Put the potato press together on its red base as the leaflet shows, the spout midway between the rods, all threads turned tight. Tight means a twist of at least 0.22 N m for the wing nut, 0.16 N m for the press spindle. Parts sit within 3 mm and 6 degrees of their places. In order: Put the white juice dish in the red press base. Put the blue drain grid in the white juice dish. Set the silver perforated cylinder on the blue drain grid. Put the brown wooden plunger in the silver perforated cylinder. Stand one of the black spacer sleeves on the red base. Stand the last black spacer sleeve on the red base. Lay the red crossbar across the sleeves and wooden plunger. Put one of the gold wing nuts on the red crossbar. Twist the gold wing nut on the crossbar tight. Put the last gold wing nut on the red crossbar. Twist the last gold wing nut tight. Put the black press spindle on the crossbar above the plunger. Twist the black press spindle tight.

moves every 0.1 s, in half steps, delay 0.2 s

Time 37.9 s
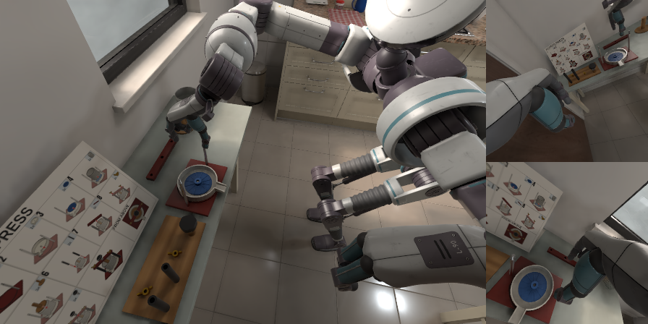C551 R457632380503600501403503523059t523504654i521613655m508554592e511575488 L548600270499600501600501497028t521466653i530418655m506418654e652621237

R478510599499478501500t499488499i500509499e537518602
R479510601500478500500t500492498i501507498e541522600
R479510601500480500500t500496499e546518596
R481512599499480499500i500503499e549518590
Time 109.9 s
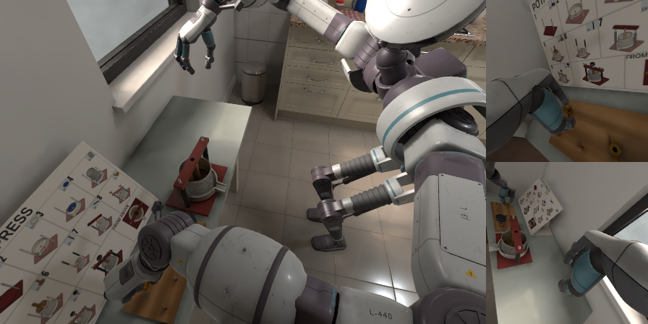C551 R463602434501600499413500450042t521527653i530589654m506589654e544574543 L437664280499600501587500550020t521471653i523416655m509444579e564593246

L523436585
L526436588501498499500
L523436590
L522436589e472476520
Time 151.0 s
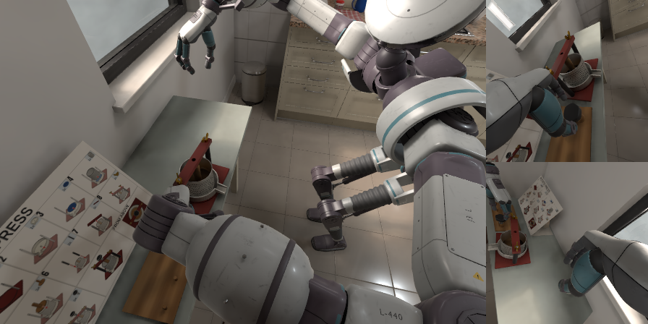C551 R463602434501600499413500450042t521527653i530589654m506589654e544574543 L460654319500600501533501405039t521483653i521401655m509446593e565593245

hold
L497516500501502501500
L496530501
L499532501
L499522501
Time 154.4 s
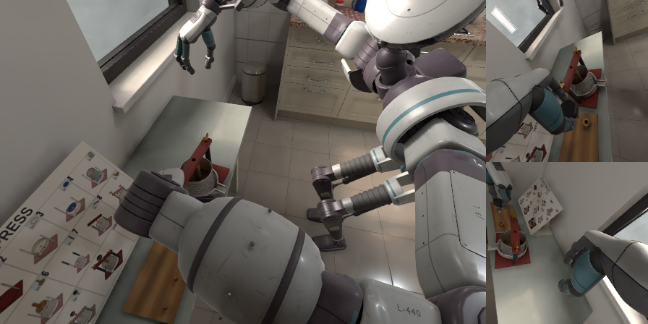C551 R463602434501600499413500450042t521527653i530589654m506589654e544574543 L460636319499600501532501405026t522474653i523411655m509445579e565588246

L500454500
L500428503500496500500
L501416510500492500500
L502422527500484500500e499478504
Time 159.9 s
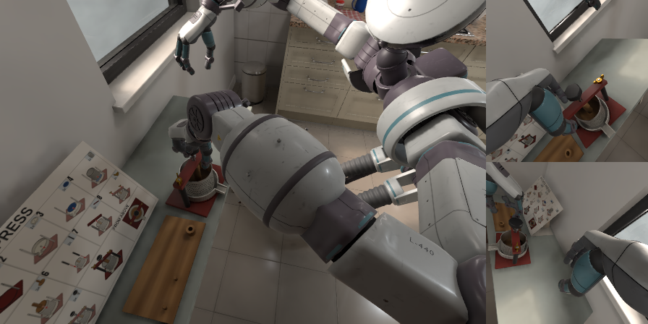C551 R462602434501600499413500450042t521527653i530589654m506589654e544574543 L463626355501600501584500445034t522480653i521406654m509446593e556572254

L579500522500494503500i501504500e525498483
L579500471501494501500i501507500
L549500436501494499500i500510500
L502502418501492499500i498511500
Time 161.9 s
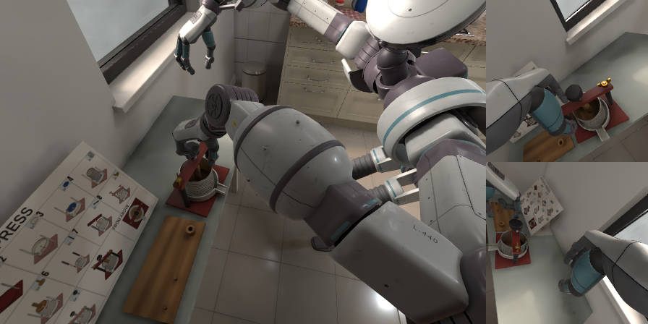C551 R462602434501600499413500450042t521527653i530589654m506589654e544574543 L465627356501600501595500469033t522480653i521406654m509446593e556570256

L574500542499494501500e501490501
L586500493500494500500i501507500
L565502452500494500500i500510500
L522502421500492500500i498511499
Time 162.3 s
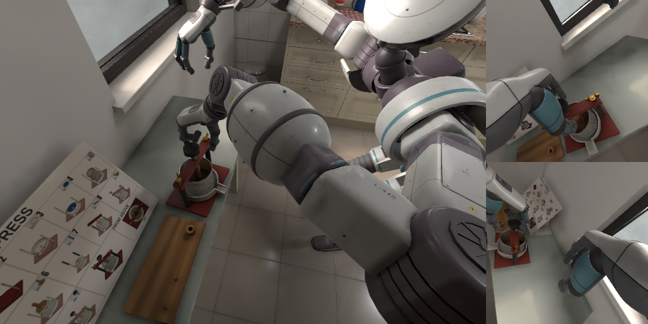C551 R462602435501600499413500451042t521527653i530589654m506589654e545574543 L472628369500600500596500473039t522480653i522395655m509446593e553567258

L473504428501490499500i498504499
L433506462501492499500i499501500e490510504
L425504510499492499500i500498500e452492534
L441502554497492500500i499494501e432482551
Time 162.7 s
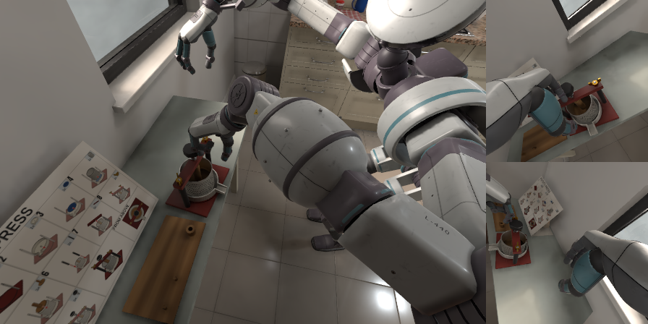C551 R463602433501600499413500450042t521527653i530589654m506589654e544574543 L474628355500600502598500478033t522480653i522407654m509446593e561571252

L464502565i499493500e439480550
L479504547500500500500i500499500
L487502516i501502500
hold
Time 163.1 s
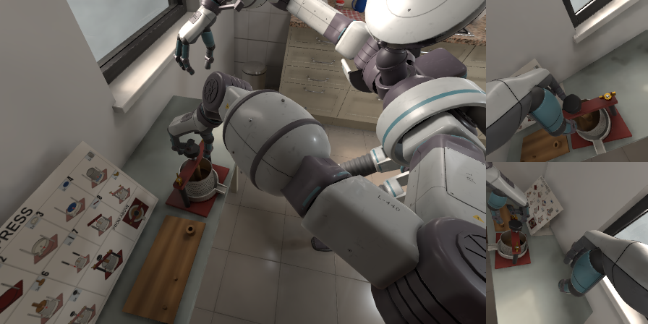C551 R462602434501600499413500451042t521527653i530589654m506589654e544574543 L463629363501600500598499482036t522480653i521402655m509446593e549567261

L500502497i500502500
hold
hold
hold
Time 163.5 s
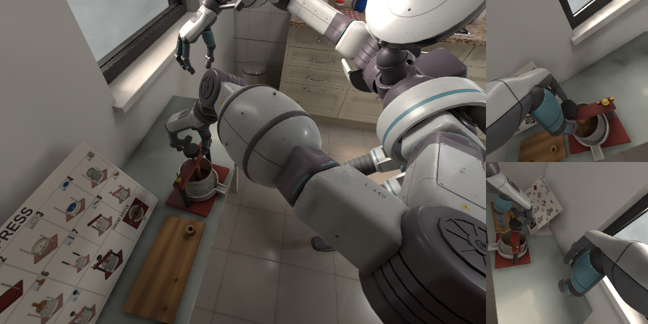C551 R463602434501600499413500450042t521527653i530589654m506589654e544574543 L462629364501600501598499482035t522480653i521403655m509446593e549567261

hold
L510498499
L520496503
L531498522
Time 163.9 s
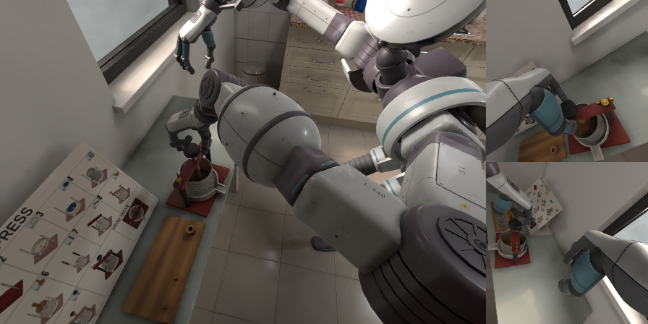C551 R463602434501600499413500451042t521527653i530589654m506589654e544574543 L462629364501600501598500482035t522480653i521404655m509446593e549567261

L544500541
L564502529i501508500
L578502495i501511500e532506473
L563502453i501512499e552524453
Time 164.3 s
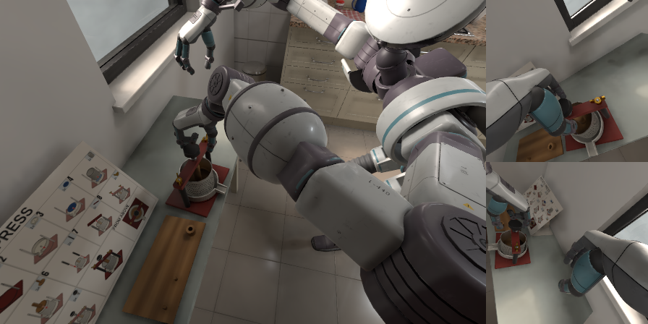C551 R462602434501600499413500451042t521527653i530589654m506589654e544574543 L468629369500600501598500482038t522480653i521396655m509446593e549565262

L529502425500498500500i499509499
L483502429i499502499
L447504451i499497500
L428504490i500496501
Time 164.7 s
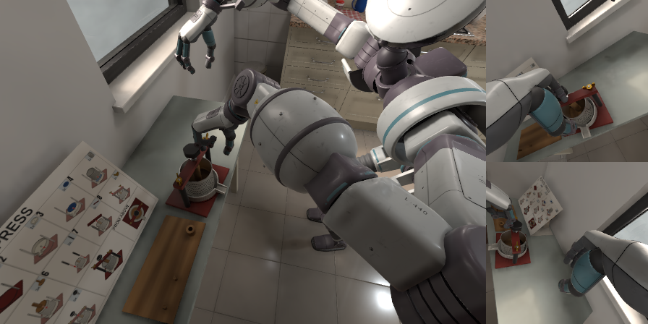C551 R463602434500600499413500450042t521527653i530589654m506589654e544574543 L479629359499600501598501482033t522480653i522408654m509446593e560570252

L428502524i499493501e449492537
L451502558
L485504578i500496500
L530502569
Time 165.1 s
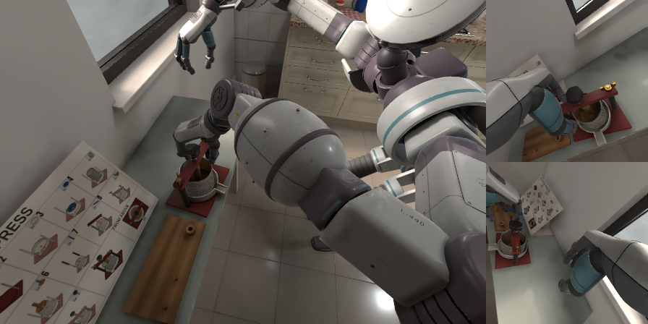C551 R463602434501600499413500450042t521527653i530589654m506589654e544574543 L465629358500600501599500483035t522480653i521403655m509446593e552568258

L565500545i501502500
L576500502i501504500e525506477
L565502474i500507500
L524502493i498508499
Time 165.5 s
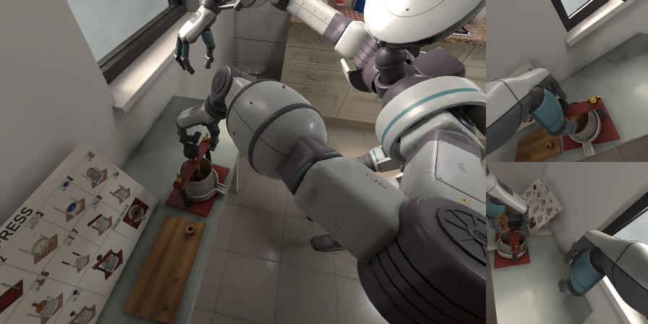C551 R462602435501600499413500451042t521527653i530589654m506589654e545574543 L471630370500600500598500482038t522480653i522398655m509446593e550566261

L480502528i498504499
L442502536i498501500
L425502510i500499500e466500528
L435502469i500498500e493514501
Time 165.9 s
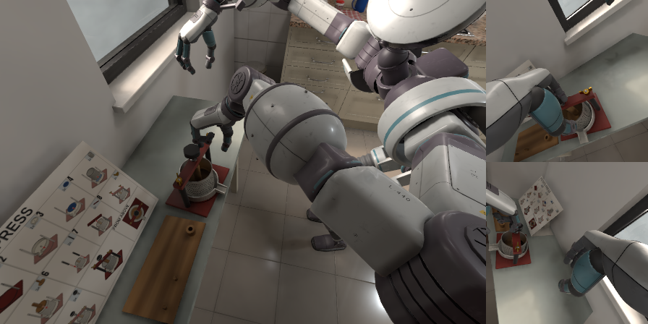C551 R463602434501600499413500450042t521527653i530589654m506589654e544573543 L474630371500600501598500482034t522480653i522406654m509446593e548565263

L456504445e515520479
L479502456
L493500482
hold
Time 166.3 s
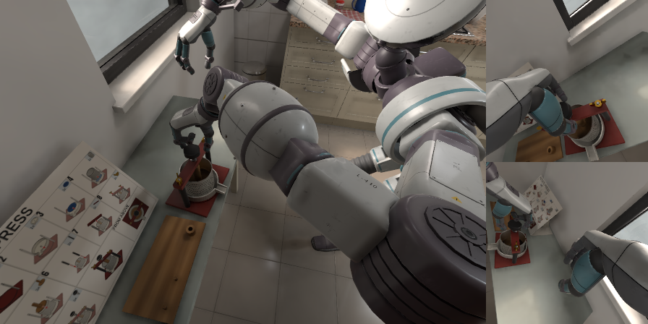C551 R463602434501600499413500450042t521527653i530589654m506589654e544574543 L462631365500600501598500482035t522480653i521404654m509446593e548568262

hold
hold
hold
hold
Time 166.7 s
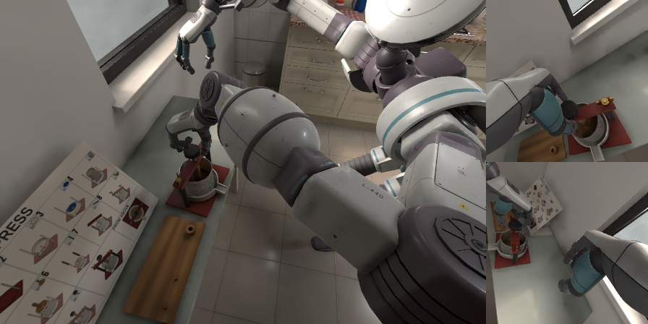C551 R463602435501600499413500451042t521527653i530589654m506589654e544574543 L461631365500600501598500482035t522480653i521404654m509446593e548568262

hold
L500500500500488500500t500498500i500501500
L500500497500476500500t500494500i501505500m500500498
L500500497500472500500t500499500i500501500m499500500
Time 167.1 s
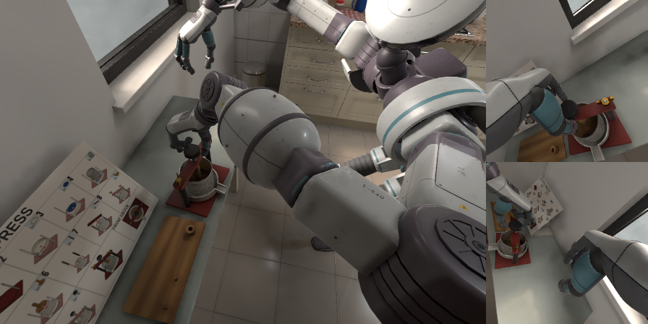C551 R463602434501600499413500450042t521527653i530589654m506589654e544574543 L461631364500600501599500483035t522480653i521404654m509446593e548567262

L501500499500470500500
L500500500500458500500m500500501
L500500500499452501500e470480535
L499500501497466500500
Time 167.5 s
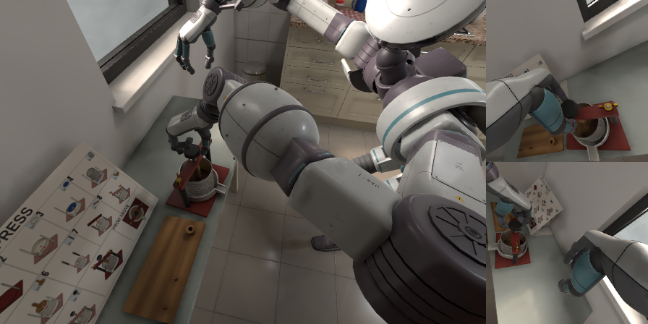C551 R463602434501600499413500451042t521527653i530589654m506589654e544574543 L462631364500600501600500505032t522478653i522406654m508446593e545564266

hold
hold
Lt500498500i500501500
Lt500495500i500504500
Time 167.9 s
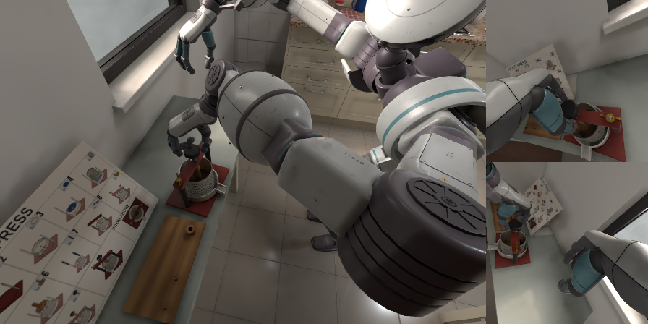C551 R462602435501600499413500451042t521527653i530589654m506589654e544574543 L461631364500600501597500525033t522479653i522405654m509446593e542562269

hold
Lt499495500i500504500
Lt500501500i501504501
Lt500496499i500504500
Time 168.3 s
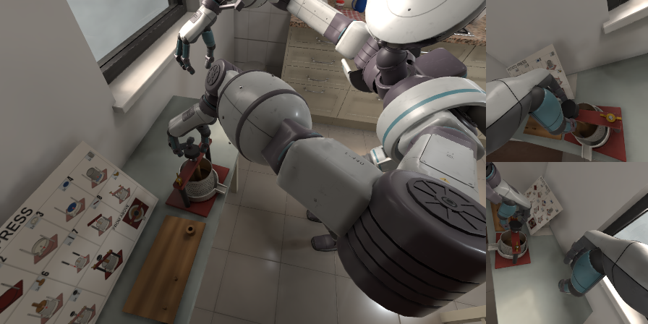C551 R463602434501600499413500450042t521527653i530589654m506589654e544574543 L461631364500600500597500525028t522476653i522408654m509446593e542562269

Lt501487498i501512498m500500497
Lt502477495i503520495m500501496
L500500500500506500500t502476495i503521495
L500500500500532500500t502475495i503522495m500500496
L500502500501562499500m500500496e535530456
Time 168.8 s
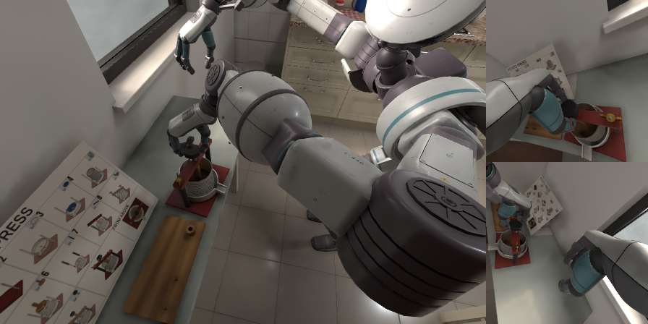C551 R463602434501600499413500450042t521527653i530589654m506589654e544574543 L461631364500600500597500523025t521474653i522411654m509446589e543562269

L501502499501578499500m500500496
L501502499501580499500m500500496
L501502501503578500500e528536466
L501502501503576500500m500500496
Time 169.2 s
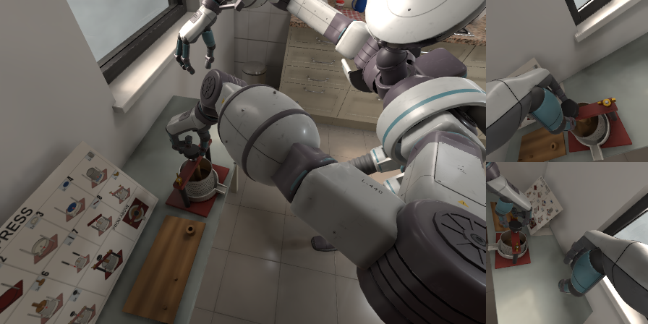C551 R463602434501600499413500450042t521527653i530589654m506589654e544574543 L461631364500600500596500473024t522473653i522409655m509446584e550568261

L503502500501574499500
L501502501501570499500m500499497e494534494
L501502501501564499500
L503502500500556497500i503525494m500498498
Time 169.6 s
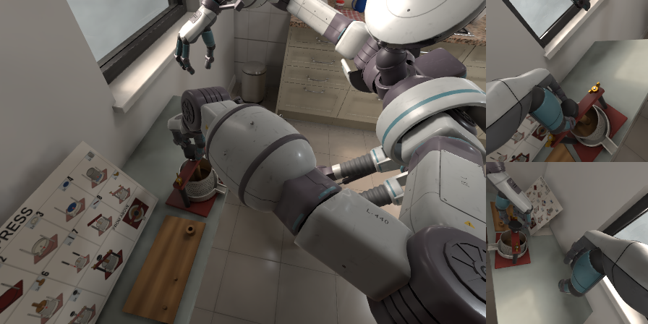C551 R463602434501600499413500451042t521527653i530589654m506589654e544574543 L461630364499600500570501428024t521472653i522409655m509446580e551574257

L503502500500544497500
L503502500500534497500
L503502500500520497500
hold
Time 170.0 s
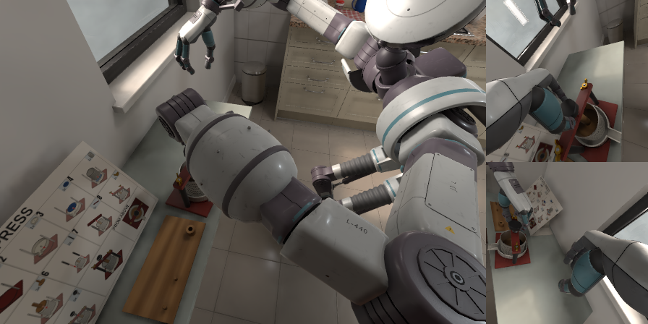C551 R462602434501600499413500451042t521527653i530589654m506589654e544574543 L461630364499600501542502409025t521472653i522409655m509444579e548578259

L506502500499502499500
hold
hold
L504502499499520499500t505478494i504524494
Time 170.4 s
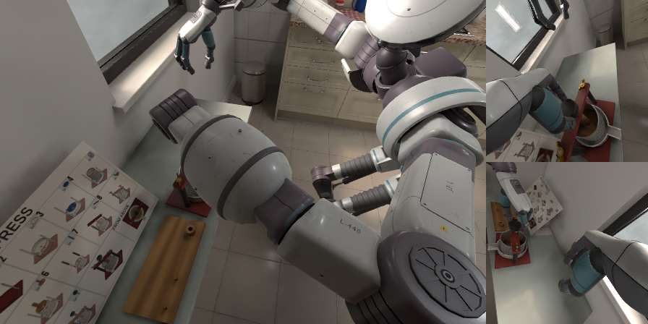C551 R462602434501600499413500451042t521527653i530589654m506589654e544574543 L461630364499600501539501408025t520472653i522409655m509444579e548579259

L504502499499554499500e468526521
L503502500499576499500
L504502501499580496500
L507500501497576497500t502479495
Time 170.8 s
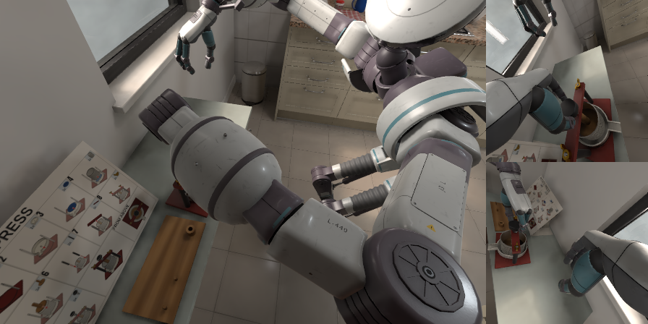C551 R462602434501600499413500451042t521527653i530589654m506589654e544573543 L460630364498600502508502400025t522471653i522408655m509444579e542583263

L508500500497566497500
L507500499497554497500e456512544
Re500500500 L507500499497542497500
L506500497497530497500
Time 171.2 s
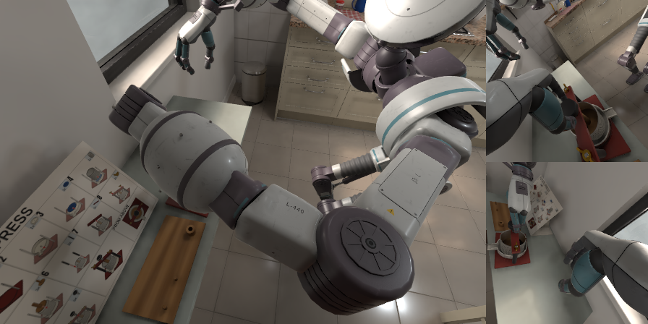C551 R462602435501600499413500451042t521527653i530589654m506589654e544574543 L460630364499600502462502407025t524472653i522408654m509444579e533585272

L504500499496516499500
Lt497479495i504525494
hold
L503500497499502499500
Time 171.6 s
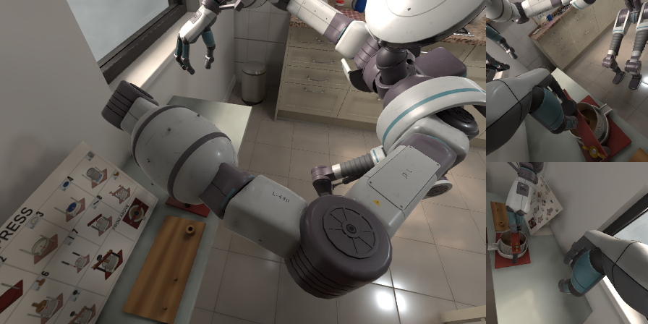C551 R463602434501600499413500450042t521527653i530589654m506589654e544573543 L461630364499600502451501413025t526472653i522409654m509444579e530585275

Lt497485497i502518497
Lt499496499i501505499
Lt500501500i500499500
L501502499
Lt500501500
Li500499500
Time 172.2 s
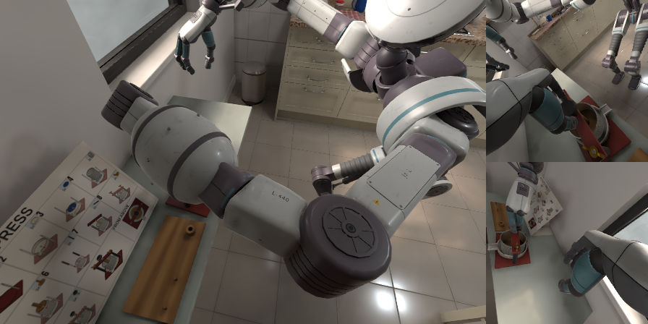C551 R463602434501600499413500450042t521527653i530589654m506589654e544573543 L461630364500600501450501413028t525474653i522407654m509444579e530585275

Lt500503500i500497500
Lt499508500i500494500m500501505
Lt498508500m500502509
Lt497505500i500498500m500502509
L500494500i500501500m500500508
